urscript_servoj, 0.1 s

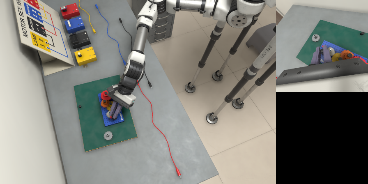R joints 49 86 -96 100 -119 45 35, 894 79 871, 63 32 -71, 45 -89 0, 11. Torso joints 613. Base. Camera 938 431 1756, -19 -40 -89, -89 46 -2
servoj([0.8561, 1.5041, -1.6762, 1.7406, -2.0770, 0.7892, 0.6182])
rq_move(230)
set_torso([0.613])
set_base([0.000, 0.000, 0.0000])

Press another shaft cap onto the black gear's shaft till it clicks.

servoj([0.8546, 1.4908, -1.6865, 1.7354, -2.0931, 0.7825, 0.6209])
rq_move(255)
